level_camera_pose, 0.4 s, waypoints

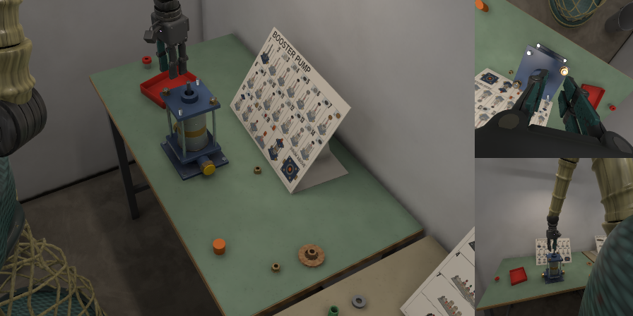R -165 797 1116, -1 100 0, -65 0 76, 30. Base. Camera 1112, 0 71 70, 100 0 0
R459699529499600500435500576030 B500500500

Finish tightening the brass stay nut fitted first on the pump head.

R455706530499600499401499514030
